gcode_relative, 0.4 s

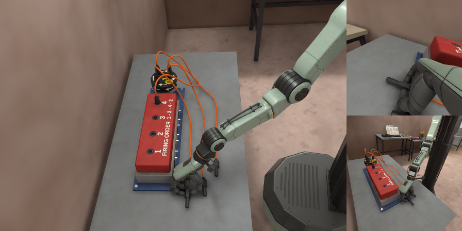R 615 492 820, -15 35 -92, 98 17 -9, 9, tips 22 35 129, 24 75 131, 8 52 89, -14 49 79. Camera 407 1102 1969, 23 -64 -73, -97 -24 -9

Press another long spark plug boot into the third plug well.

G91 G1 X0.0 Y0.0 Z0.0 A0.0 B0.0 C0.0 S0.0
M100 (thumb) 3.3 22.6 -12.5
M100 (index) 4.8 -19.6 -13.6
M100 (middle) 0.0 -0.1 -5.6
M100 (ring) 0.0 0.0 -4.3
